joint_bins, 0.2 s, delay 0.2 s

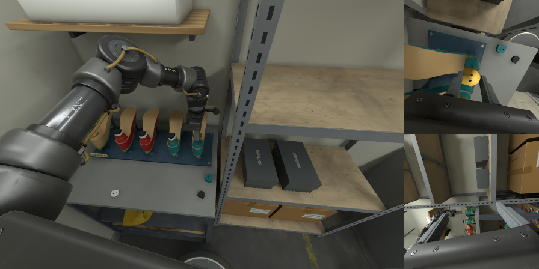R joints -47 2 -12 64 16 79 -89, 75 -215 -26, 99 9 10, 11 -11 -99, 110. L joints 101 9 -128 72 -58 21 -108, 619 161 204, 0 0 -100, -99 -13 0, 38. Torso joints 849. Base. Camera 128 18 745, 67 16 -73, 23 -97 0

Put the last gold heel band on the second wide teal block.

128 128 128 128 128 128 128 255 120 128 133 123 125 122 123 82 128 128 128 128
